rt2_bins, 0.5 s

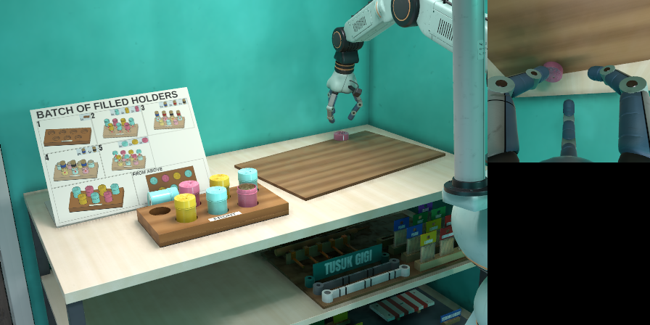R 722 -61 109, 22 -2 -98, 56 82 11, 58, tips 0 -38 147, 32 18 147, -32 19 147. Base. Camera -819 1003 602, 86 -40 -33, -44 -90 -5

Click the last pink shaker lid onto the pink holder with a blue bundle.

0 139 120 122 127 119 126 121 128 127 128 128 128 128 128 128 128 128 128 128
